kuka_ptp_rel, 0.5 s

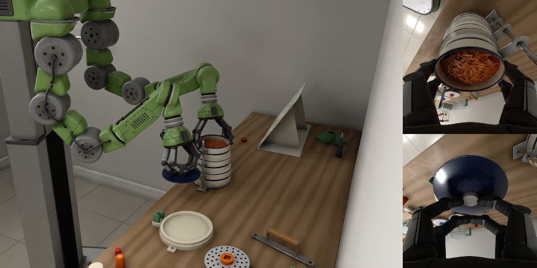R joints -7 -16 41 105 93 157 65, 457 -229 144, 25 -27 -93, 73 69 -1, 21, tips 19 -17 131, 18 20 131, -18 5 129, -18 -5 130. L joints -17 -4 67 52 151 126 1, 544 -17 155, 14 -32 -94, 92 39 1, 112, tips 19 64 148, 18 -64 147, -18 -63 147, -18 63 147. Torso joints 739. Base. Camera 546 -1272 724, -3 92 -39, 100 5 3

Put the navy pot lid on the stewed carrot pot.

R: PTP_REL {A1 -0.03, A2 -0.09, A3 0.41, A4 -0.24, A5 -0.25, A6 0.26, A7 -0.24}
R: GRIP(6.5)
R: SET_index({index_x 1.0, index_y -0.5, index_z -0.5})
L: PTP_REL {A1 0.00, A2 0.17, A3 -0.02, A4 -0.11, A5 -0.04, A6 0.07, A7 -0.03}
L: GRIP(121.3)
L: SET_thumb({thumb_x 0.6, thumb_y 41.1, thumb_z -0.5})
L: SET_index({index_x -2.0, index_y -62.2, index_z 5.6})
L: SET_middle({middle_x -2.0, middle_y -60.9, middle_z 4.5})
L: SET_ring({ring_x -2.0, ring_y 59.9, ring_z 4.5})
